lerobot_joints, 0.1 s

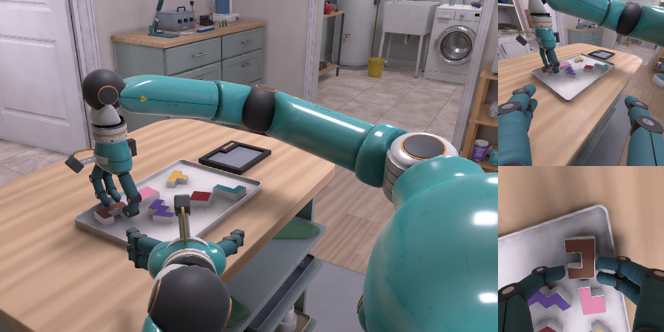R joints 115 57 -64 71 -89 102 -107, 624 -208 16, 0 -1 -100, 85 -53 0, 40, tips 0 -29 130, 12 28 131, -12 28 131. L joints 71 44 -19 142 61 -67 110, 419 -36 96, 36 -87 -34, -93 -38 -2, 126, tips 0 75 145, 12 -74 147, -12 -74 147. Torso joints 351. Base. Camera 216 456 461, 20 -88 -43, -97 -23 1
{"right_j1.pos": 115.2, "right_j2.pos": 56.8, "right_j3.pos": -64.1, "right_j4.pos": 71.0, "right_j5.pos": -88.6, "right_j6.pos": 102.4, "right_j7.pos": -107.4, "right_grip.pos": 32, "right_thumb_x.pos": 0.0, "right_thumb_y.pos": -29.1, "right_thumb_z.pos": 129.8, "right_index_x.pos": 11.5, "right_index_y.pos": 28.1, "right_index_z.pos": 130.9, "right_middle_x.pos": -11.5, "right_middle_y.pos": 28.1, "right_middle_z.pos": 130.9, "left_j1.pos": 71.0, "left_j2.pos": 43.7, "left_j3.pos": -19.3, "left_j4.pos": 141.9, "left_j5.pos": 60.6, "left_j6.pos": -67.4, "left_j7.pos": 110.4, "left_grip.pos": 100, "left_thumb_x.pos": 0.0, "left_thumb_y.pos": 75.1, "left_thumb_z.pos": 145.4, "left_index_x.pos": 11.5, "left_index_y.pos": -74.1, "left_index_z.pos": 146.5, "left_middle_x.pos": -11.5, "left_middle_y.pos": -74.1, "left_middle_z.pos": 146.5, "t1.pos": 350.7, "forward.pos": 0.0, "left.pos": 0.0, "turn_left.pos": 0.0}

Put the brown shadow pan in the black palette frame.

{"right_j1.pos": 115.0, "right_j2.pos": 56.9, "right_j3.pos": -64.1, "right_j4.pos": 71.2, "right_j5.pos": -88.7, "right_j6.pos": 102.2, "right_j7.pos": -107.3, "right_grip.pos": 32, "right_thumb_x.pos": 0.0, "right_thumb_y.pos": -29.2, "right_thumb_z.pos": 129.7, "right_index_x.pos": 11.5, "right_index_y.pos": 28.5, "right_index_z.pos": 131.5, "right_middle_x.pos": -11.5, "right_middle_y.pos": 28.5, "right_middle_z.pos": 131.5, "left_j1.pos": 71.0, "left_j2.pos": 43.7, "left_j3.pos": -19.3, "left_j4.pos": 141.8, "left_j5.pos": 60.6, "left_j6.pos": -67.4, "left_j7.pos": 110.4, "left_grip.pos": 100, "left_thumb_x.pos": 0.0, "left_thumb_y.pos": 75.2, "left_thumb_z.pos": 145.4, "left_index_x.pos": 11.5, "left_index_y.pos": -74.1, "left_index_z.pos": 146.5, "left_middle_x.pos": -11.5, "left_middle_y.pos": -74.1, "left_middle_z.pos": 146.5, "t1.pos": 350.7, "forward.pos": -0.1, "left.pos": 0.0, "turn_left.pos": 0.0}
